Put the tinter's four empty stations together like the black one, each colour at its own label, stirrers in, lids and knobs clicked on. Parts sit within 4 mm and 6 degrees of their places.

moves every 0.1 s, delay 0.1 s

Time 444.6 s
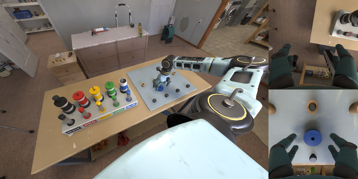C552 R552638366501600500590499543086t519449631i519551631m481551631r481449631e599555311 L369568257500600500581500558112t519566631i519434631m481434631r481566631e396510186 E465552

hold
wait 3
R498499498
hold
hold
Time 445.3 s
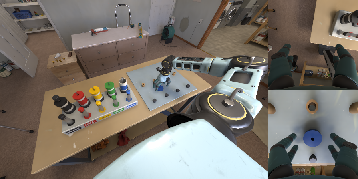C552 R552638366501600500590499543086t519449631i519551631m481551631r481449631e599555311 L369568257500600500581500558112t519566631i519434631m481434631r481566631e396510186 E465552

hold
hold
R500505499t500512500i500489500m500488500r500512500
R500511500
R500514500t500512500i500489500m500489500r500511500
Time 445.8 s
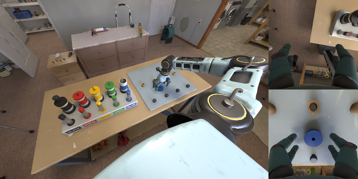C552 R552638365501600500590499543081t519452631i519549631m481549631r481451631e598555312 L369568257500600500581500558112t519566631i519434631m481434631r481566631e396510186 E465552

R500512499t500512500i500489500m500489500r500511500
Rt500512500i500488500m500488500r500512500
Rt500510500i500488500m500488500r500512500
R500500499i500495500m500495500r500505500
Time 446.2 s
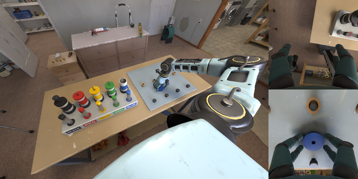C552 R552643365501600500590499543050t519468631i519535631m481534631r481465631e597555313 L369568257500600500581500558112t519566631i519434631m481434631r481566631e397510186 E465552

Rt500501500m500499500r500501500
Rt500509498i500486497m500485497r500514497
R500498499t500518494i500472491m500471491r500528491
R498486499t500525491i500464485m500462485r500537485
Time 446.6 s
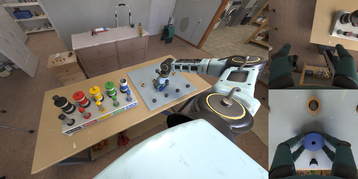C552 R552643366501600500590499543041t519472631i519529631m481531631r481470631e597555313 L369568257500600500581500558112t519566631i519434631m481434631r481566631e396510186 E465552

R494472498m500463485
R483458496t499521492
R471451493
R461449491
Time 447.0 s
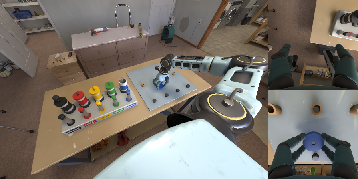C552 R548633365501600500590499543036t520475630i519528631m481530631r481472631e598555312 L369568257500600500581500558112t519566631i519434631m481434631r481566631e396510186 E465552

R455450491
R452453490
R450455490e477491523 Le500500500
R448457489
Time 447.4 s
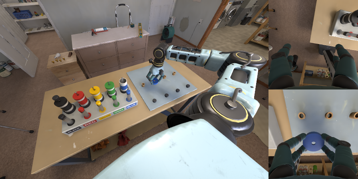C552 R533616362501600500590499543036t520475630i519528631m481530631r481472631e595554316 L369568258500600500581500558112t519566631i519434631m481434631r481566631e397510186 E465552

R447459489
R445462488
R444464488
R442467488
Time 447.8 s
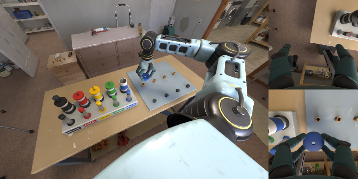C552 R515603358501600500590499543036t520475630i519528631m481530631r481472631e585549324 L369568257500600500581500558112t519566631i519434631m481434631r481566631e397510186 E465552

R441470487
R439476487
R440482487e448486516
R448495489
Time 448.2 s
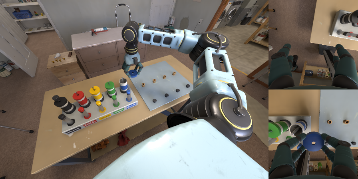C552 R494593354502600500590499543036t520475630i519528631m481530631r481472631e569545332 L370568257500600500581500558112t519566631i519434631m481434631r481566631e397510186 E465552

R459506491
R476515494
R489518497
R499514499t498520494i501467487m501464485r501535485
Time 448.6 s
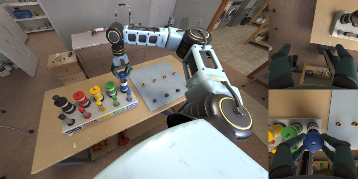C552 R481595352502600500590498543036t520475630i519528631m481530631r481472631e556542336 L370568257500600500581500558112t519566631i519434631m481434631r481566631e397510186 E465552

Ri501467487m501464485r501535485
Ri501467487m501464485r501535485
Ri501467486m501464485r501535485
Ri501467486m501464485r501535485
Ri501467486m501464485r501535485
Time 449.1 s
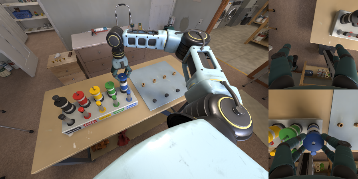C552 R480598352501600500590499543037t519474630i519528631m481530631r481472631e555544336 L370568257500600500581500558112t519566631i519434631m481434631r481566631e397510185 E465552

Ri501467486m501464485r501535485
Ri501467487m501464485r501535485
R502500500i501467487m501464485r501535485
Ri501467486m501464485r501535485
Ri502467486m502464485r502535485
Ri502467487m502464485r502535485
Ri502467487m502464485r502535485
Ri502467487m502464485r502535485
Ri502467486m502464485r502535485
